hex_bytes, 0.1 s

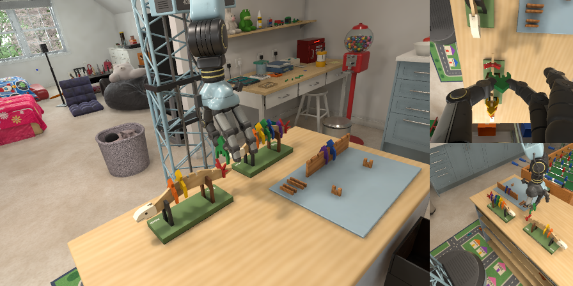R -15 336 686, 3 100 -3, 63 -4 -78, 17, tips 0 -21 175, 30 95 176, 0 19 178, -30 95 176. Camera 542, -4 44 90, 99 10 0

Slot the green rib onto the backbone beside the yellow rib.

6DE7C47F1800800800FBF800800800800800800800800800800800800
